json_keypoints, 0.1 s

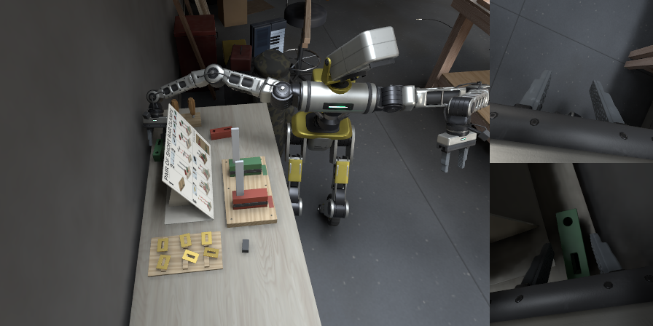R 119 -770 61, 57 3 -82, 6 -100 0, 54. L 386 357 265, 40 14 -91, 34 -94 0, 57. Base. Camera 1177 -301 1102, -68 -5 -74, -6 100 -1
{"right": {"points": [50.6, -774.0, 160.1, 116.6, -733.5, 61.2, 121.0, -807.3, 61.6]}, "left": {"points": [337.9, 340.3, 373.9, 399.2, 321.4, 265.4, 372.7, 393.5, 265.1]}, "base": [0.0, 0.0, 0.000]}

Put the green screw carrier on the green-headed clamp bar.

{"right": {"points": [50.3, -773.7, 135.2, 116.1, -733.4, 36.2, 120.5, -807.2, 36.6]}, "left": {"points": [337.9, 340.4, 373.8, 399.2, 321.5, 265.3, 372.7, 393.6, 265.0]}, "base": [0.2, 0.0, 0.000]}
